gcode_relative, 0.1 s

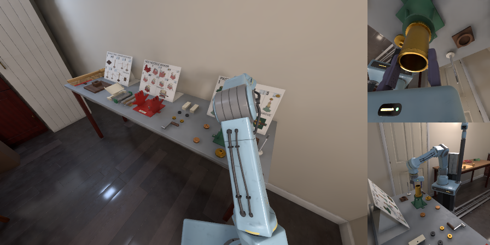R 636 -12 177, 0 0 -100, 65 -76 0, 48. Base. Camera 24 195 641, 75 9 -65, 12 -99 0

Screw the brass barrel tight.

G91 G1 X-3.7 Y-1.6 Z-0.1 A0.0 B0.0 C-10.1 S38.6
